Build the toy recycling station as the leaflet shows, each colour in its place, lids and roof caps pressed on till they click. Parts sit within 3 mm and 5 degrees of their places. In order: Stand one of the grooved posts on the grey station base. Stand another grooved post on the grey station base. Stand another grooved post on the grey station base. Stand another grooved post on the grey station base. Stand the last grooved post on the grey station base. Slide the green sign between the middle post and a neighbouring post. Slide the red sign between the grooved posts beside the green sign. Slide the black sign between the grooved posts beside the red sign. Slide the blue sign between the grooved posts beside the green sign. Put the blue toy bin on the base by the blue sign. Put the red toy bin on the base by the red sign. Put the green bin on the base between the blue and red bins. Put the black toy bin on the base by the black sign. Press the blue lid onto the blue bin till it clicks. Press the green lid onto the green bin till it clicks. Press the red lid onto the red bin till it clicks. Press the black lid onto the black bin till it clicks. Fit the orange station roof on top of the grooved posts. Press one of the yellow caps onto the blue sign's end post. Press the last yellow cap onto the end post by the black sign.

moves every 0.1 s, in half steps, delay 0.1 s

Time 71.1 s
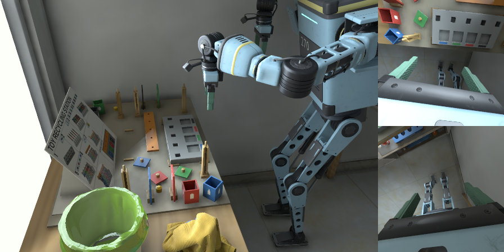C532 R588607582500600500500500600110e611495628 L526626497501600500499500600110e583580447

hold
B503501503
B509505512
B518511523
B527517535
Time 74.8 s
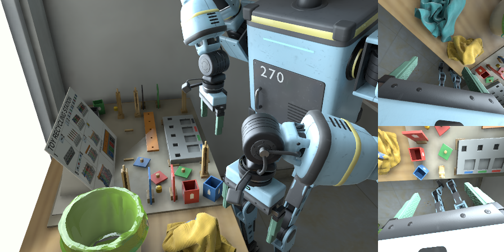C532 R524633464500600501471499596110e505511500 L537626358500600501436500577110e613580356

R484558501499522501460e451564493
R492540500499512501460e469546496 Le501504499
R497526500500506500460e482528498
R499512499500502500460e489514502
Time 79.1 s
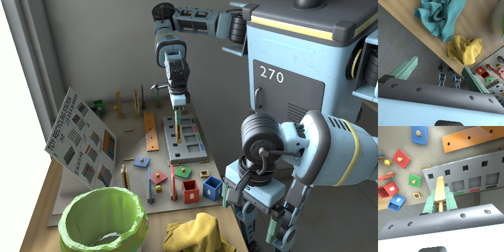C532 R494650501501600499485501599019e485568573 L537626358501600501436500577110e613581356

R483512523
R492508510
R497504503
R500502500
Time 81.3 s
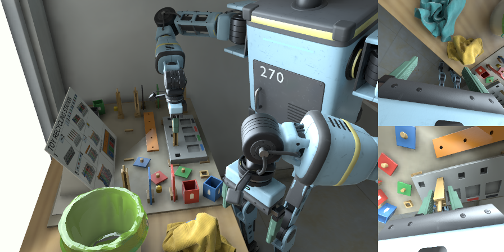C532 R493662505500600499485501599034e485572574 L537626358501600501436500577110e613581356

R500492500
R500476500
R500456500
R500436500
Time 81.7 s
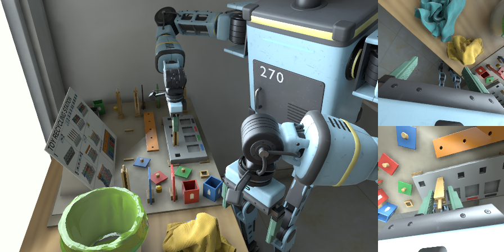C532 R493659505500600499485501599034e486571576 L537626358501600501436500577110e613581356

R499430496500502500500
R492436488501508499500
R480454469501520499508
R467472443503538500500e465478440
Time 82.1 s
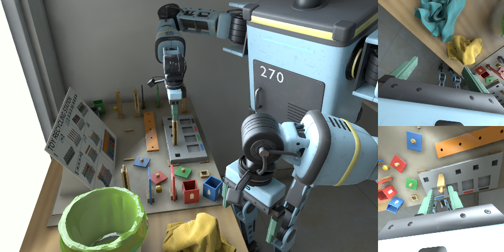C532 R492646504500600499488501599034e488569578 L537626358501600501436500577110e613581356

R457486423503550500500e456476419
R452494411500556500500e459484407
R452500406499558499500e465492405
R451504404500558500500e471496402
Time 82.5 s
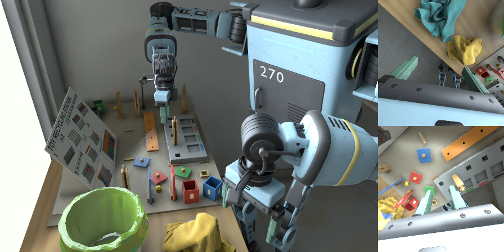C532 R482642486500600500528500596042e478564556 L537626358501600501436500577110e613581356

R451502404500556500500e478498404
R452504406500556500500
R451504404499558501500
R451504404499558501500
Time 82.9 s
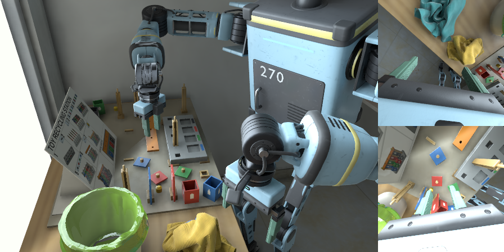C532 R471642465501600501566499575042e474565535 L537626358501600501436500577110e613581356

R451504404499558501500
R452506406499558501500
R455506411499554501500
R458508424501546501500
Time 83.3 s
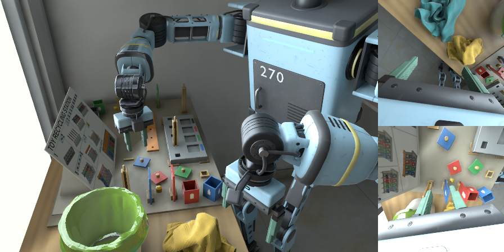C532 R461643446501600500590499543042e475567518 L537626358501600500436500577110e613581356

R467510443501534501500
R480514466499520501500
R489514485499510501500
R496508496
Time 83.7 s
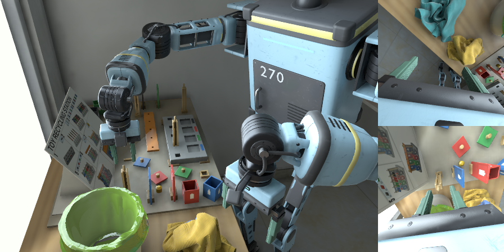C532 R455646432501600500599499517042e479572502 L537626358501600501436500577110e613581356

R497504500
hold
hold
R500500500
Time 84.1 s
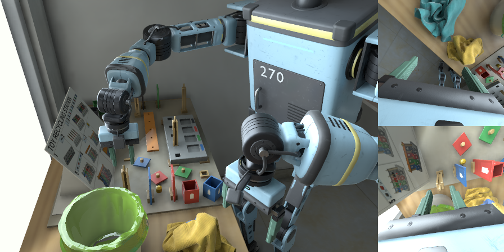C532 R454646432500600500599500516042e479572502 L537626358501600501436500577110e613581356

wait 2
R499512501500502500500
R497528506e500506497
R497546506
R499554501
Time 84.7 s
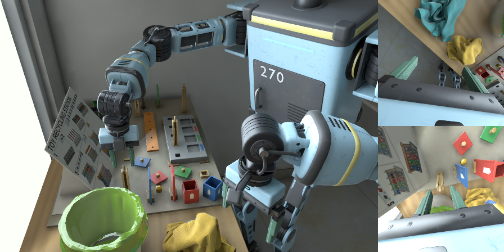C532 R454651433500600500599500515042e480574501 L537626358501600501436500577110e613581356

R501556501
R500548500500500503500
R500536500
R500524500500500500500
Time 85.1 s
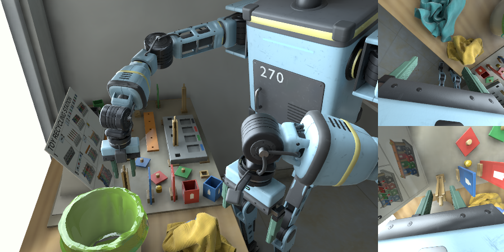C532 R454662433500600500599500515042e481580499 L537626358501600501436500577110e613581356

R500514500
hold
hold
R501500501500500500460
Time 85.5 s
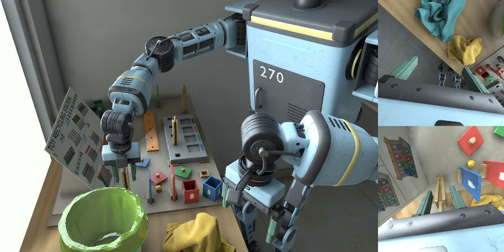C532 R454664433500600500599500515042e482581499 L537626358501600501436500577110e613581356

R500500500500500500460
R500498500500500500460
R500500500500500500472
R500500500
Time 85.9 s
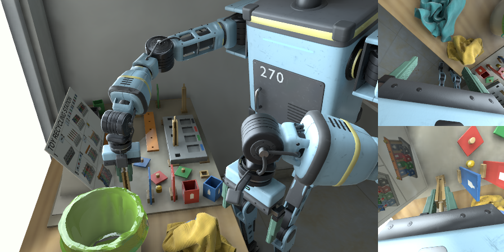C532 R454664433500600500599500515019e482581499 L537626358501600501436500577110e613581356

hold
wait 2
R500486500
R501472504
R510464517
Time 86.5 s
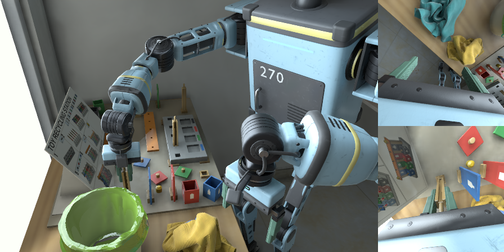C532 R454662433500600500599500515019e481579500 L537626358501600501436500577110e613581356

R524466532
R537472550
R549480566
R557484578
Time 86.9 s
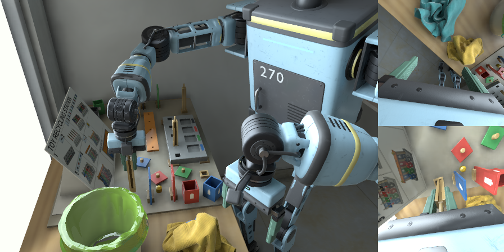C532 R459656440499600500599501515019e477574509 L537626358501600501436500577110e613581356

R560484581
R561486579e493476579
R561488579e496478576
R560490578e501486575
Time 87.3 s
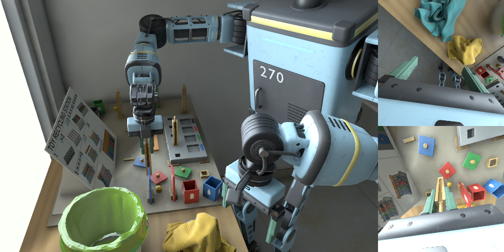C532 R473652459499600500599501515019e474567532 L537626358501600501436500577110e613581356

R560492581e505494577
R559490579e509492575
R560496578e512498570
R552498566e513502561
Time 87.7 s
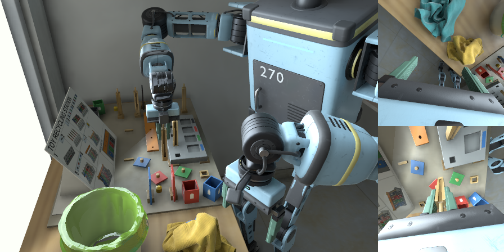C532 R485651474500600500599500515019e475566545 L537626358500600501436500577110e613581356

R541502554e512506549
R528510537e507506531
R515512519
R505508506
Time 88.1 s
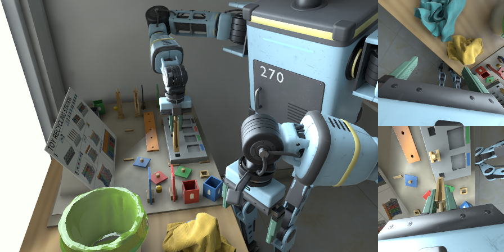C532 R495652487500600500599500515019e477568556 L537626358501600501436500577110e613581356

R501504501
R500502500
hold
R500500500
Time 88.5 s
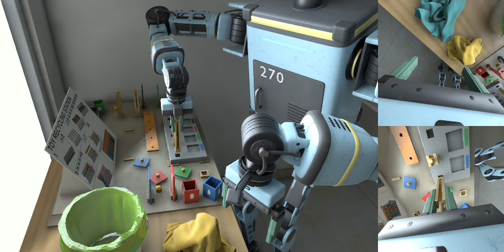C532 R495652487500600500599500515019e477568556 L537626358501600501436500577110e613581356

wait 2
R500510500
R499522501
R499524501
R500520500
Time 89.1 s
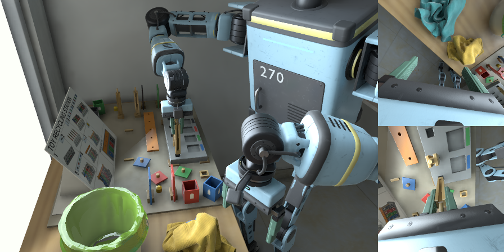C532 R495656488500600500599500515019e477569555 L537626358501600501436500577110e613581356

R500518500
R501516501
R500516500
R500516500
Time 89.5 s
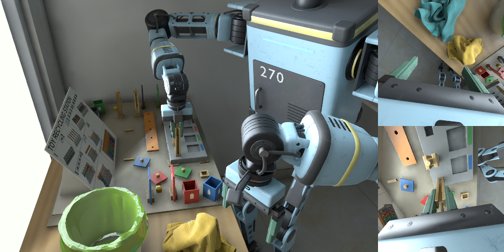C532 R495659488500600500599500515019e477571555 L537626358501600501436500577110e613581356

R500516500
R500514500
R500508500
hold
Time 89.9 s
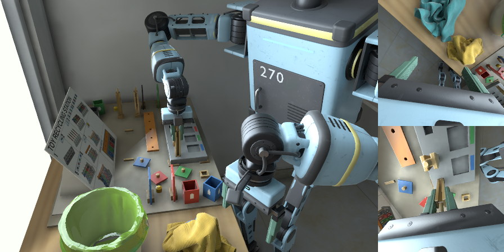C532 R495663488500600500599500515019e477573553 L537626358501600501436500577110e613581356

hold
R500500500500500500515
hold
hold
hold
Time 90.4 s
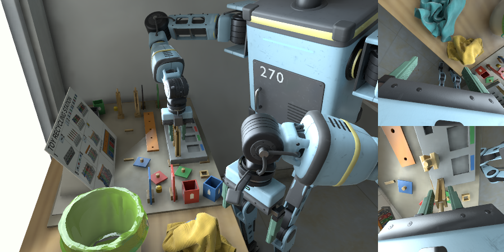C532 R495663488500600500599500515034e477573553 L537626358501600501436500577110e613581356

R500492500
R500478500
R501458501e502476514
R500438503e505468520
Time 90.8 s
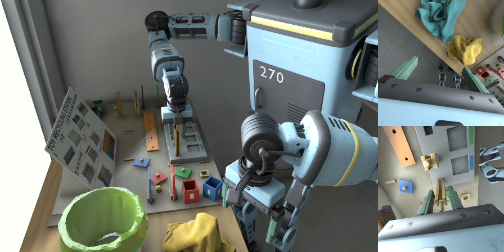C532 R495659488500600500599500515034e477570555 L537626358501600501436500577110e613581356

R498434504500500500500e507472526
R500442508e509476527
R497456527499500499508
R496474555500500497500
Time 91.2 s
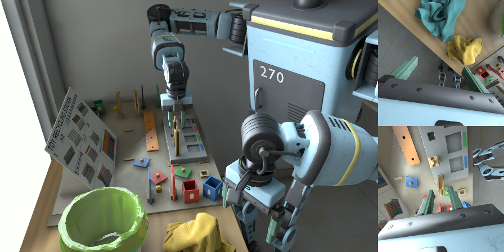C532 R495646489500600499599500515034e480565563 L537626358501600501436500577110e613581356

R495488580
R494494595500500497500
R495498602502500496500
R498502605502500496500
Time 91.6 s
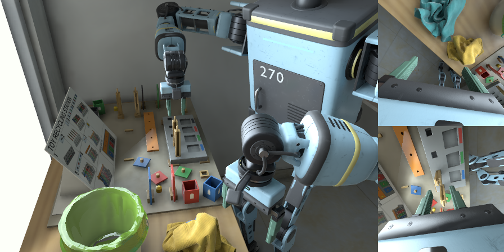C532 R494643505502600499599498515042e489567579 L537626358501600501436500577110e613581356

R499504603
R502506606502500496500e609532587
R503506605
R506506602
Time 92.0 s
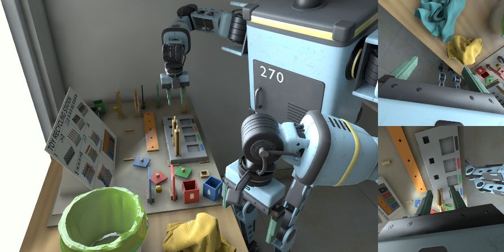C532 R494644531506600499599495515042e518575605 L537626358501600501436500577110e613581356

R509504605
R511504604503500503500e617506537
R511504604e612502525
R511506604e600494515
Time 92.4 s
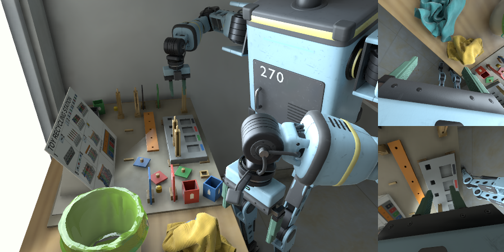C532 R496645554505600500599495515042e544577614 L537626358501600501436500577110e613581356

R509506602501500501500e590492507
R511500601e588488504
R515498594501500504500e578476499
R516494580500500506500e561454499
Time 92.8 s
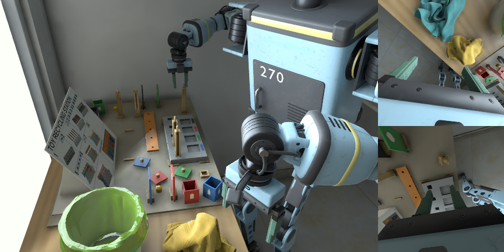C532 R499646576504600500599497515042e564573615 L537626358501600501436500577110e613581356

R513498559498500504500e538448498
R507504537500500503500e517464498
R503506519e504478499
R502504509501500501500e500480500
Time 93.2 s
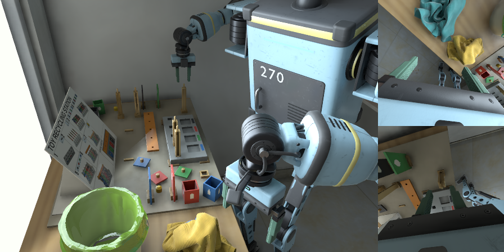C532 R501645587501600499599499515042e569566614 L537627358501600501436500577110e613581356

Re497484500
hold
hold
hold
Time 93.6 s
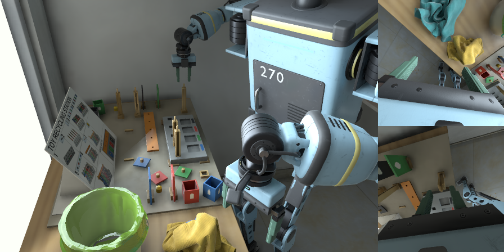C532 R502646589500600500599500515042e569563614 L537626358501600501436500577110e613581356

R500512497e490488501
R503526494e476474500
R503544494e462470502
R502558496e459488502
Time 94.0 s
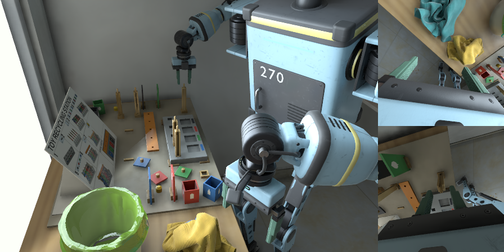C532 R502650588500600500599500515042e566560614 L537626358501600501436500577110e613581356

R501558499
R501550501
R500536500
R500524500
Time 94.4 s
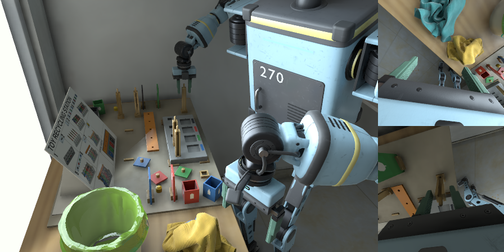C532 R502663588500600500599500515042e557561615 L537626358501600501436500577110e613581356

R499512499
R500504500
hold
R500498500500500500460
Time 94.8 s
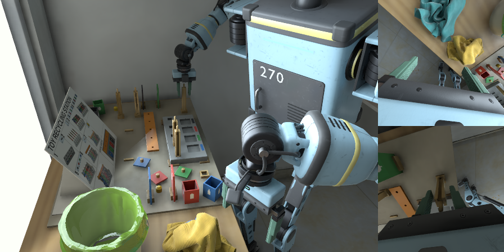C532 R502664587500600500599500515042e556562615 L537626358501600501436500577110e613581356

R500498500500500500460
R501500501500500500465
hold
hold
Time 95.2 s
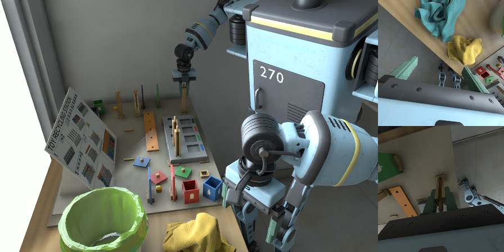C532 R502664588500600500599500515019e557562615 L537626358501600501436500577110e613581356

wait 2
R500484500e511498501
R500466497
R495460477
R491460451
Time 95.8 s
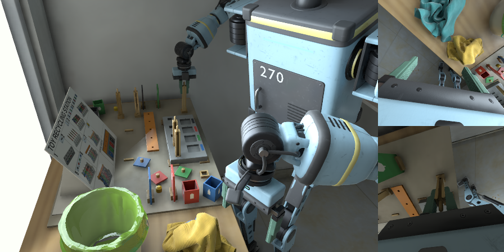C532 R502659587500600500599500515019e559560615 L537626358501600501436500577110e613581356

R482464424e465504500
R478472404e443518500
R478480396e425524495
R480486391e407524487
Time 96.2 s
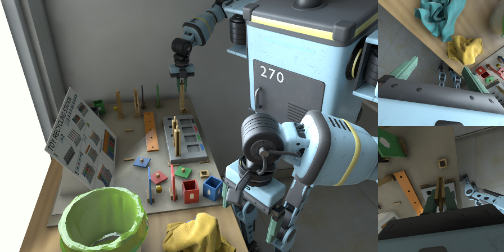C532 R499653572500600500599500515019e552561615 L537626358501600501436500577110e613580356

R480490391500500500500e398526480
R480490391e391528469
R481494393e387524459
R481498393e385518448
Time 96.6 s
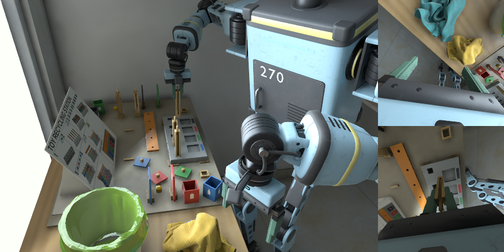C532 R494650545500600501599500515019e523568608 L537626358501600501436500577110e613580356

R482502403e394514440
R484504420
R490510447
R496514471
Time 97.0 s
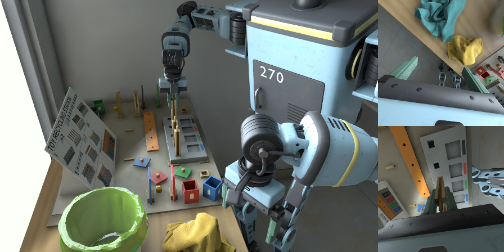C532 R490650527500600501599500515019e506570598 L537627358501600501436500577110e613581356

R501510489
R500504497
hold
hold
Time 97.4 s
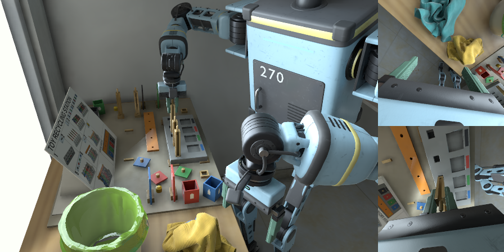C532 R490652523500600500599500515019e502571594 L537626358501600501436500577110e613581356

R500500500
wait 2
R501510499
R503520497
R503522497
R500520497
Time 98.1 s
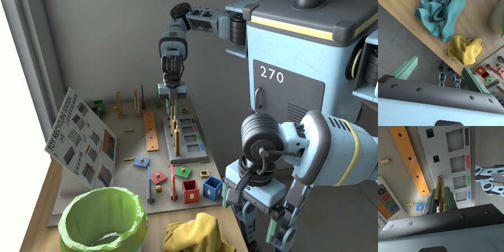C532 R490654523500600501599500515019e501571593 L537626358501600501436500577110e613581356

R500518500
R500518500
R500516500
R500516500
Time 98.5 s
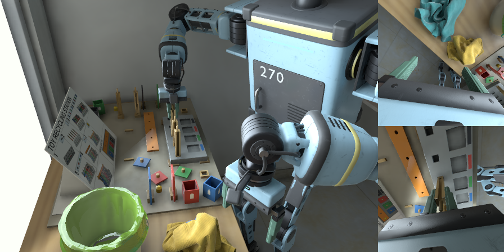C532 R490659523500600500599500515019e500572592 L537626358501600501436500577110e613581356

R500514500
R500514500
hold
hold
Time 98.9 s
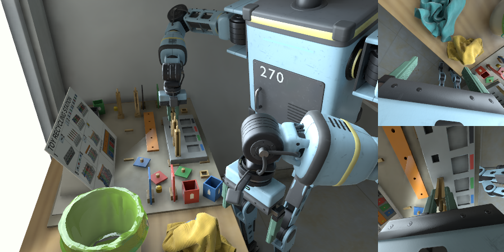C532 R490662523500600501599500515019e498572591 L537626358501600501436500577110e613581356

R500500500
hold
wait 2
R500500500500500500515 L500500500
hold
